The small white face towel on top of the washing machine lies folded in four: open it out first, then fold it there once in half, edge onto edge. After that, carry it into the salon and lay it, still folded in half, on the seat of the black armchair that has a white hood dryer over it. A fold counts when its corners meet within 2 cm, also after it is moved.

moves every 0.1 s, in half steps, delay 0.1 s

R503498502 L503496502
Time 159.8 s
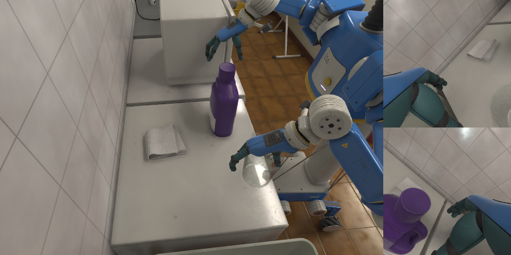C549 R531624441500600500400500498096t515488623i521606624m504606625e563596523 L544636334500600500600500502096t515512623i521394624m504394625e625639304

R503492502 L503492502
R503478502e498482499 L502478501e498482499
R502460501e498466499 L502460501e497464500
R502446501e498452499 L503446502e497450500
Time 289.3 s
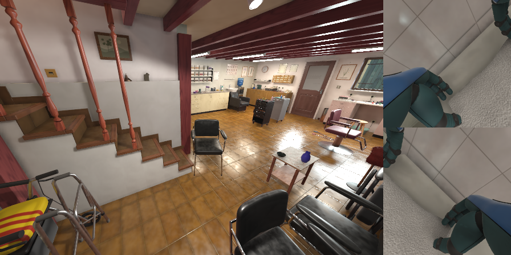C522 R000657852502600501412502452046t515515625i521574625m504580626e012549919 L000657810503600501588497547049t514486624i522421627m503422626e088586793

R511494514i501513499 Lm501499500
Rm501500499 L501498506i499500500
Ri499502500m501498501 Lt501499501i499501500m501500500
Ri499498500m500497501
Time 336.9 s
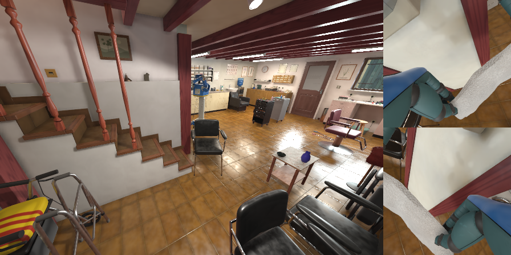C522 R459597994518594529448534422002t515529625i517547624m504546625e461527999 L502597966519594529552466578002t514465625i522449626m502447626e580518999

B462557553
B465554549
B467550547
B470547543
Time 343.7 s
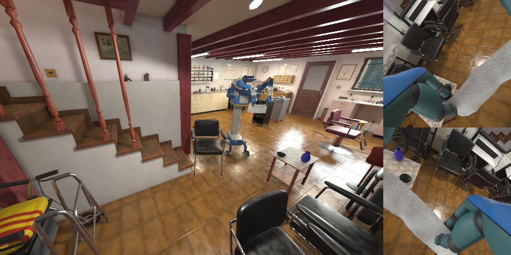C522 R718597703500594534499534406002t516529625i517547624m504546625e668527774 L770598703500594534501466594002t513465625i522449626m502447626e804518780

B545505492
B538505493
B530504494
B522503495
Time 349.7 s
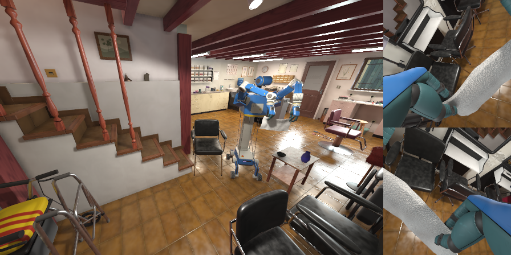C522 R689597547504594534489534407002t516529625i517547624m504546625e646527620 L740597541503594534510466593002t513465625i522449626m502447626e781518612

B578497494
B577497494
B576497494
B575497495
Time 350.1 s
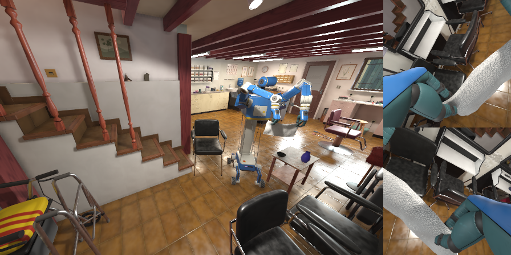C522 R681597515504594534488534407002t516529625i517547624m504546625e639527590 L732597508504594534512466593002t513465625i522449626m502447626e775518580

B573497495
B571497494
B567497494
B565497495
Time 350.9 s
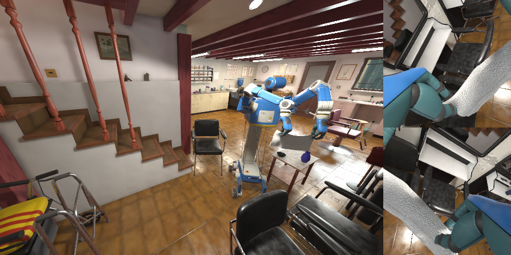C522 R667597462505594534485534407002t516529625i517547624m504546625e627527539 L717597454505594534514466593002t514465625i522449626m502447626e763518525

B548498496
B544498496
B541498497
B537499497
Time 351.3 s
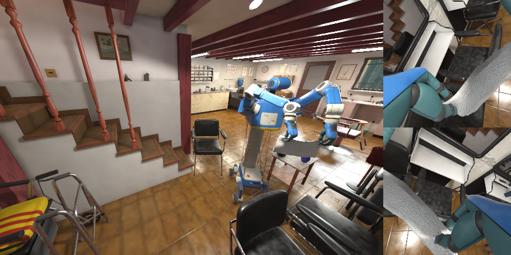C522 R661597443506594534484534407002t516529625i517547624m504546625e623527521 L712597434505594534516466593002t514465625i522449626m502447626e758518506

B531499498
B526499498
B522499498
B517500498
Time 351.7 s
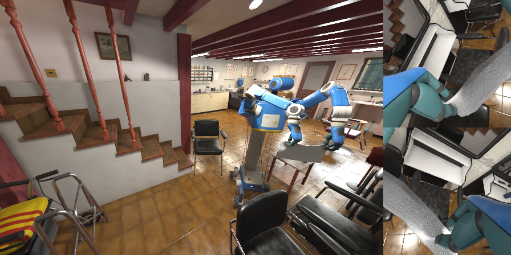C522 R658597431506594534484534407002t516529625i517547624m504546625e620527510 L708598422506594534516466593002t514465625i522449626m502447626e755518494

B512500499
B507500500
B503500502
B502501509
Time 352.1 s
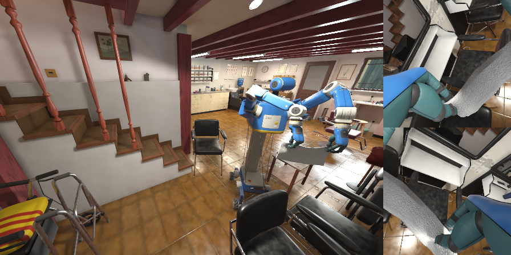C522 R657597426506594534483534407002t516529625i517547624m504546625e619527507 L707597417506594534516466592002t514465625i522449626m502447626e754518491

B503502522
B506504537
B507506550
B509508561
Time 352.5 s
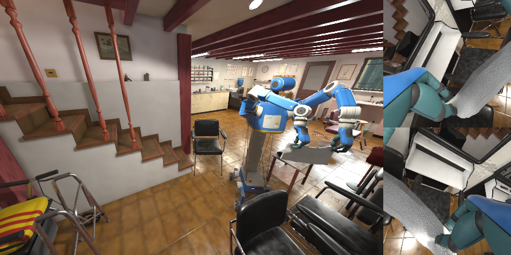C522 R668597423504594534491534406002t516529625i517547624m504546625e628527497 L719597417503594534509466594002t513465625i522449626m502447626e764518494

B510509569
B512509575
B512509579
B511509578
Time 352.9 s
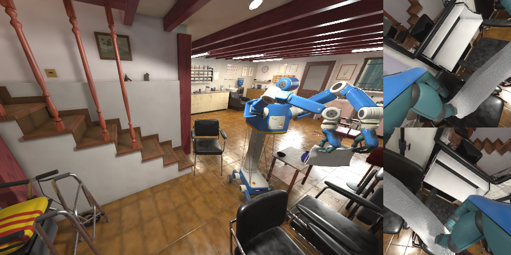C522 R705597414496594534509534407002t516529625i517547624m504546625e650527478 L756597419496594534490466593002t513465625i522449626m502447626e784518503

B510509574
B510508568
B509507559
B507506549
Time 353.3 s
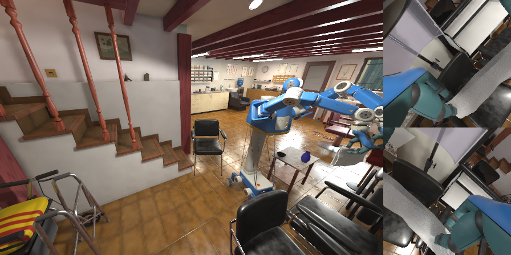C522 R742597413489594532528534410002t516529625i517547624m504546625e674527466 L791597429489594532471466590002t513465625i522449626m502447626e800518517

B505504535
B503502520
hold
hold
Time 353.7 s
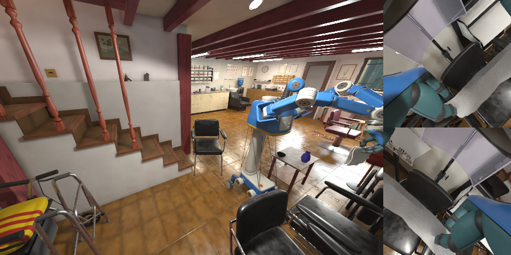C522 R759597416486594531536534413002t516529625i517547624m504546625e683527463 L806598435486594531464466587002t513465625i522449626m502447626e805518522

hold
hold
hold
hold
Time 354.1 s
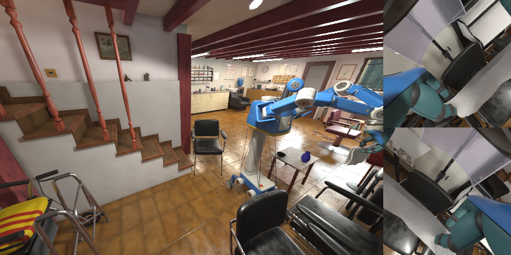C522 R757597415487594531536534413002t516529625i517547624m504546625e682527463 L804597435487594531464466587002t513465625i522449626m502447626e805518522

hold
hold
hold
hold
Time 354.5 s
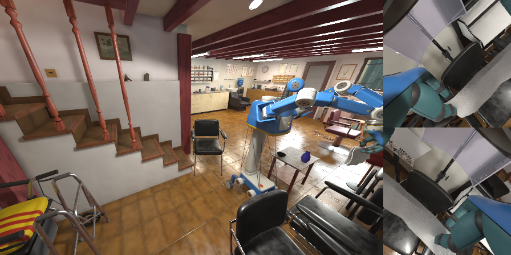C522 R758597415487594531536534413002t516529625i517547624m504546625e682527463 L805597435486594531464466587002t513465625i522449626m502447626e805518522

hold
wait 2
R499498503 L499498503
R499504503e503510498 L499504503e500510496
R498512504e503518498 L499512503e500520496
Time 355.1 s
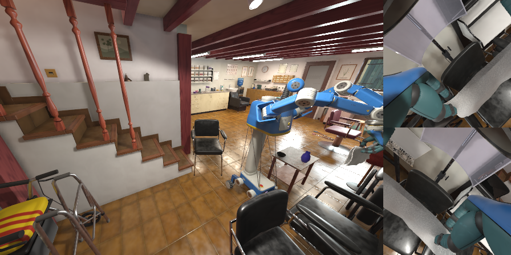C522 R758598415487594531536534413002t516529625i517547624m504546625e683528463 L805598435486594531464466587002t513465625i522449626m502447626e805518522

R497520502e503528498 L498520501e500530496
R498528501e503536498 L498528501e500536496
R498536501e503544498 L498536501e500542496
R499544503e503550498 L498544504e501548494
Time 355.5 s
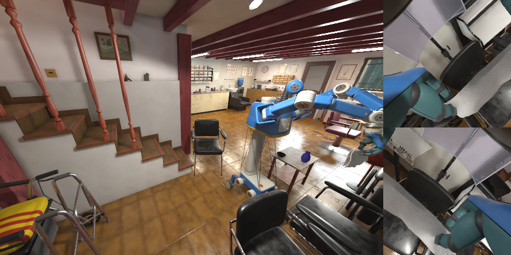C522 R757604415487594531536534413002t516529625i517547624m504546625e682534463 L805604435486594531464466587002t513465625i522449626m502447626e805524521

R498550501e502552496 L498550504e501552494
R498550501e504552495 L499550503e501552494
R499548503e503550498 L499548503e501550494
R498544504e503548498 L498542501e501550494
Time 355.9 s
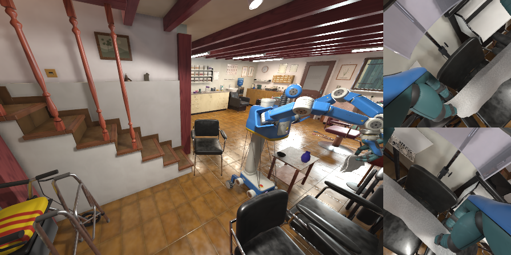C522 R757614415487594531536534413002t516529625i517547624m504546625e683543462 L805614435487594531464466587002t513465625i522449626m502447626e805534521

R498540504e503548498 L499540503e500548496
R497540502e503548498 L499540503e500550496
R498542501e503550498 L498544504e500550496
R498540501e503548498 L498540501e500550496
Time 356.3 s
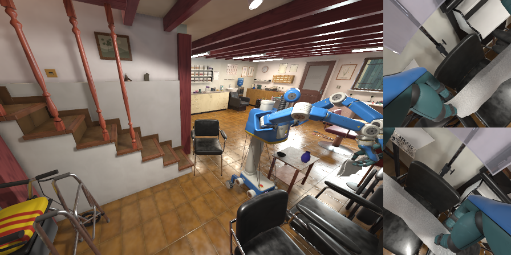C522 R757623415487594531536534413002t516529625i517547624m504546625e682552462 L805623435487594531464466587002t513465625i522449626m502447626e805543521

R499542503e503550498 L498542501e500550496
R499544503e503550498 L499544503e501550494
R499544503e503550498 L499544503e502548496
R499542503e503548498 L499540503e501548497
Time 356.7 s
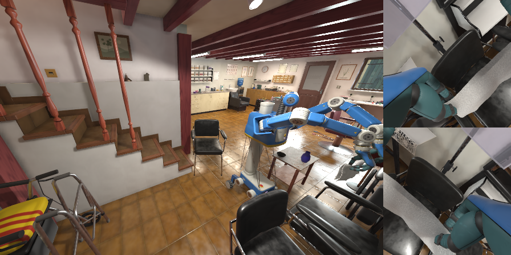C522 R757633415487594531536534413002t516529625i517547624m504546625e683562462 L805633435487594531464466587002t513465625i522449626m502447626e805552521

R499538503e502548499 L498538501e500548496
R498538501e502548499 L499538503e500548496
R498540501e503548498 L499542503e500548496
R498542501e503548498 L499542503e500548496
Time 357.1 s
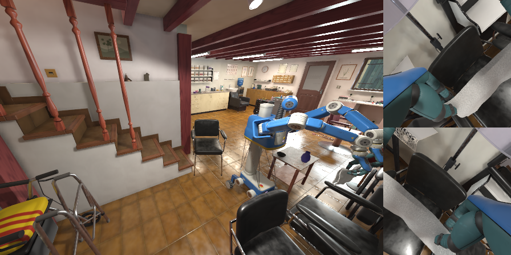C522 R757641415487594531536534413002t516529625i517547624m504546625e683570462 L805641435486594531464466587002t513465625i522449626m502447626e805561521

R499542503e503548498 L498540501e500548496
R499542503e502548499 L498540501e500548496
R498540504e502546499 L499540503e501548497
R497540502e502548499 L498542504e501548497
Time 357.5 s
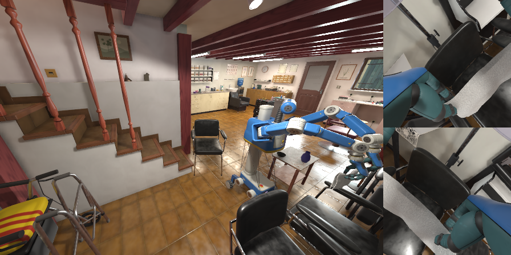C522 R757650416487594531536534413002t516529625i517547624m504546625e683579462 L805650435487594531464466587002t513465625i522449626m502447626e805570521

R498540501e503548498 L499542503e501550497
R498542501e503550498 L498542501e500550496
R499544503e503550498 L498544501e500550496
R499542503e503548498 L499542503e500548496
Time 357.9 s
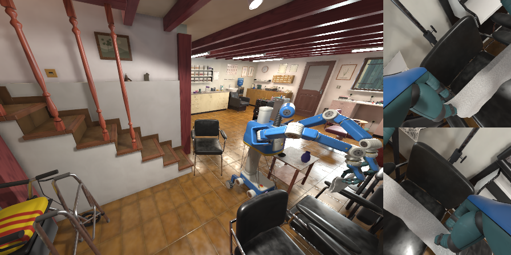C522 R757659415487594531536534413002t516529625i517547624m504546625e683588462 L805659435486594531464466587002t513465625i522449626m502447626e805579521

R499542503e503548498 L499542503e501548497
R498538501e503546498 L499538503e501548497
R498542501e503548498 L498542501e500550496
R498542501e503548498 L498542501e500548496
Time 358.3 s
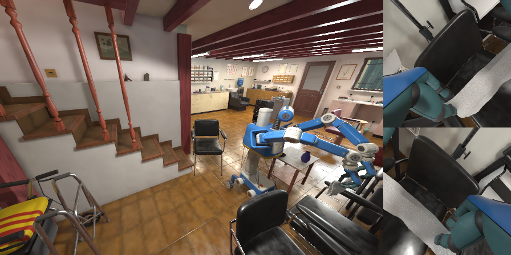C522 R757668415487594531536534413002t516529625i517547624m504546625e683597462 L805668435487594531464466587002t513465625i522449626m502447626e805588521

R499540503e503548498 L498540501e500548496
R499536503e502546499 L499534503e499546498
R498528501e503544501 L499526503e498544501
R498518501e503532501 L499518503e499532498
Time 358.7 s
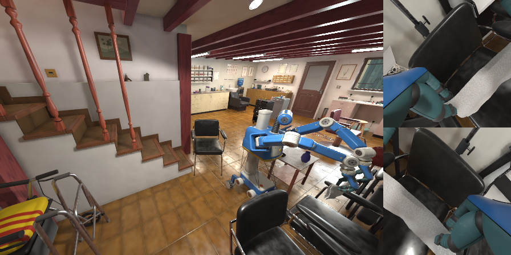C522 R757676415487594531536534413002t516529625i517547624m504546625e683606463 L805676435486594531464466587002t513465625i522449626m502447626e805596521

R499510503e502520499 L499510503e501520497
R499502503
L499500503
hold
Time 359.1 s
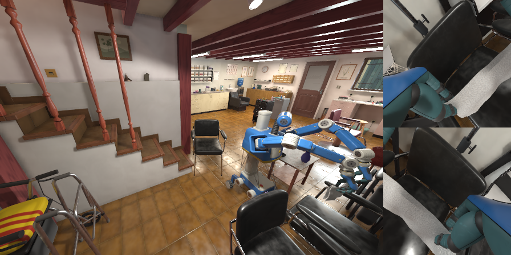C522 R757677415487594531536534413002t516529625i517547624m504546625e682608463 L805677435486594531464466587002t513465625i522449626m502447626e805598522

hold
L498498501
hold
hold
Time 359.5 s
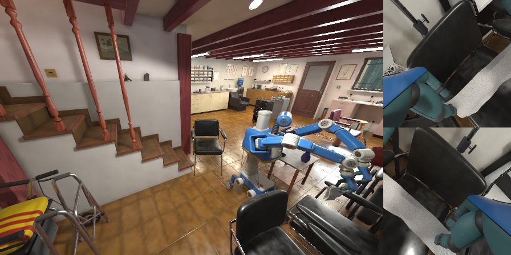C522 R757677415487594531536534413002t516529625i517547624m504546625e682608463 L805677435487594531464466587002t513465625i522449626m502447626e805598522

hold
hold
hold
hold
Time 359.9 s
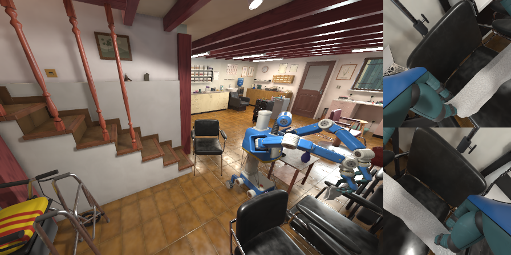C522 R757677415487594531536534413002t516529625i517547624m504546625e682608463 L805677435486594531464466587002t513465625i522449626m502447626e805598522

hold
hold
hold
hold
hold
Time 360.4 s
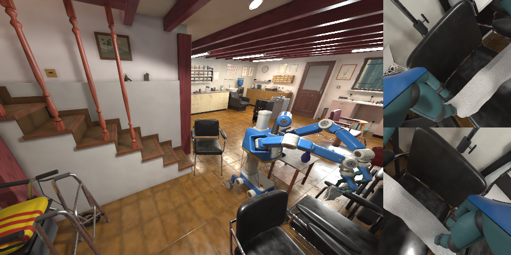C522 R757677415487594531536534413002t516529625i517547624m504546625e682608463 L805678435487594531464466587002t513465625i522449626m502447626e805598522

hold
hold
R495516508 L496516509
R492536514500498500500 L492538517500498500500e519512500
R488564522500496500500 L486564527500496500500e534524502
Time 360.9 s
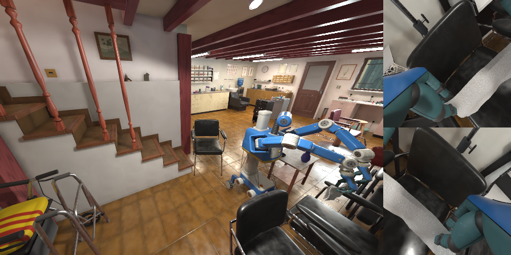C522 R757680416487594531536534413002t516529625i517547624m504546625e682608462 L804680436487594531464466587002t513465625i522449626m502447626e806599522

R485580526500496500500 L482580532500496500500e543532502
R483592529500496500500 L480590536500496500500e543538497
R484592531500496500500 L478594537500496500500e544542494
R482594532500494500500 L477594540500494500500e542550493
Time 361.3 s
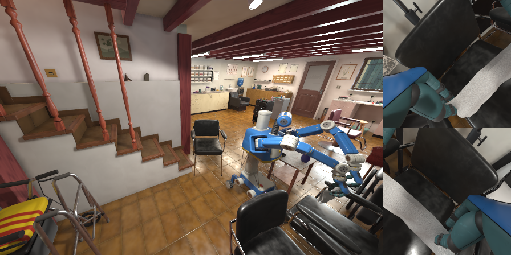C522 R754696421486594531539534414002t516529625i517547624m504546625e680611460 L801696442486594531461466586002t513465625i522449626m502447626e815606522

R484594531 L477594540500494500500e540556489
R481594530500496500500 L479592539e536556490
R481594530500496500500 L479594539498496501500e531558486
R483592529500494500500e506544480 L480592536498494501500e522556482
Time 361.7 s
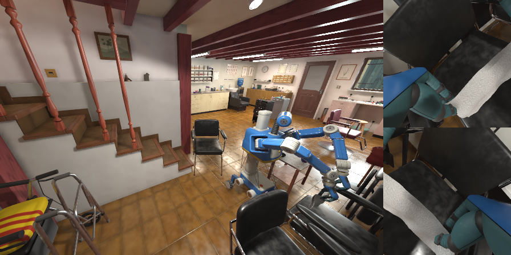C522 R751715427485594531541534416002t516529625i517547624m504546625e682616458 L796715450485594531459466584002t513465625i522449626m502447626e822616520

R485592528e504552476 L480592536500494500500e511552477
R489586521501496497500e500562474 L485586526499496498500e510558475
R495574508499496498500e505558478 L493574511e510558478
R506554487 L505556490497498499500
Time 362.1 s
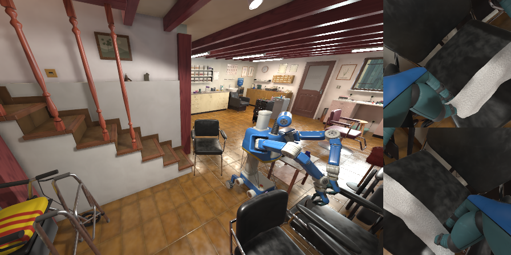C522 R748734432484594530544534417002t516529625i517547624m504546625e683627453 L793734455484594530456466583002t513465625i522449626m502447626e824627516

R516536469496500498500 L515536472497498499500
R521524459496500498500 L523524460496498498500
R524520455496500498500 L522520456496500498500
R524518455496500498500 L524518455496500498500
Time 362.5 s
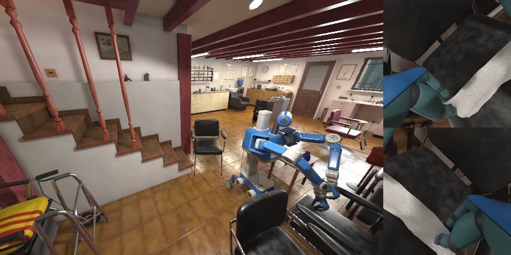C522 R752742425485595529545533417002t516529625i517547624m504546625e686635451 L796742449485595528455468583002t513465625i522449626m502447626e824634512

R524518455496500498500 L524518455496500498500
R522520456493500497500 L525520456493500497500
R523522458493500497500 L523522458493500497500e485534479
R523524460492500495500e527542502 L523524458493500497500e482532478
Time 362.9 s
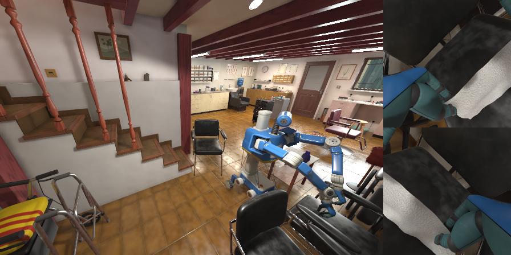C522 R757746416486596526545529416002t516529625i517547624m504546625e690644450 L801746440486596526454471584002t513465625i522449626m502447626e822641509

R523526460492500495500e528544504 L520526460492500495500e483536480
R520528460490500495500 L521530461490500495500e488542484
R519532462490500495500 L520530464490500495500e485540483
R518532465490500495500 L520532467490500495500
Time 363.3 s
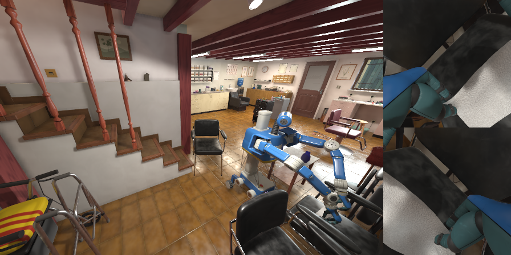C522 R761752407489597521546524415002t516529625i517547624m504546625e695652451 L806752432489597521454476585002t513465625i522449626m502446627e819648505

R517532471491500494500 L516532469490500495500
R514532473490500495500 L514532473490500495500
R513532475490500495500 L513532475491500496500
R512530478491500496500 L512530478492500495500
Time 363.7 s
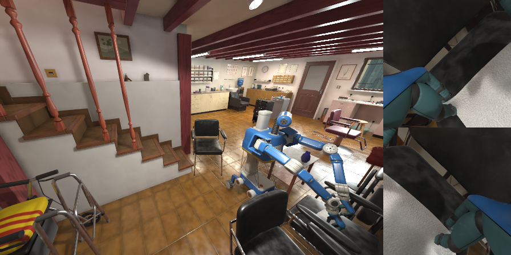C522 R765759401492599515547517413002t516530625i517547624m504546625e699662453 L809759425492599515453483587002t513465625i522449626m502446627e816655503

R507526481492500495500 L509526480492500495500
R505516490 L505514490
L501504497
L500498500497500499500
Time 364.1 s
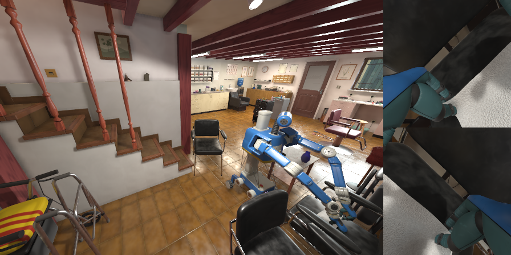C522 R767764397494599511547512413002t516530625i517548624m504546625e701667454 L811764422494599511453487587002t513465625i522449626m502446627e814660502

hold
hold
hold
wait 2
R500498500 L501496502
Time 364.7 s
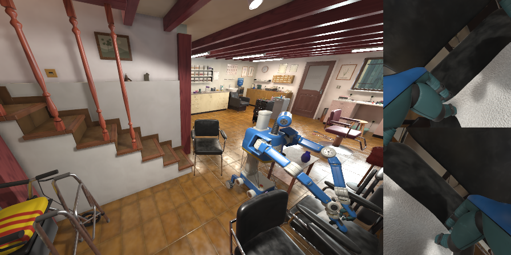C522 R767764397494599511547512413002t516530625i517548624m504546625e701667454 L811765422494599510453488587002t513465625i522449626m502446627e814660502

hold
hold
R499496503
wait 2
R499500498t501519494i502489495m501497497 L501500497t506468486i497520490m503511493
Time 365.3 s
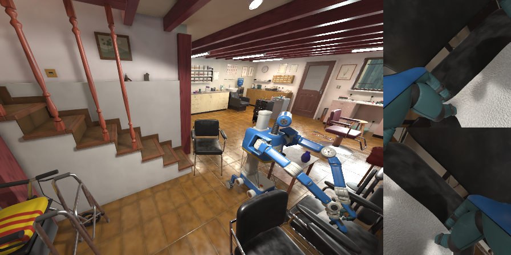C522 R767765397494599511547512413002t516530625i517548624m504546625e701668454 L812764422494599510453488587002t513465625i522449626m502446627e814660502

R500502496498500501500t500508497i503501500m500508500 L503502493502500499500t504485494i499504497m502500497
R501502494t499496499i504517501m500520500 L503504493t503507499i499486499m501487498
R502500496t499490500i503517500m500524501 L501502494t502515500i499480499m501489498
R502500496499500498500t498488501i502522499m500518500 L502500496497500499500t502518500i499481499m501484499
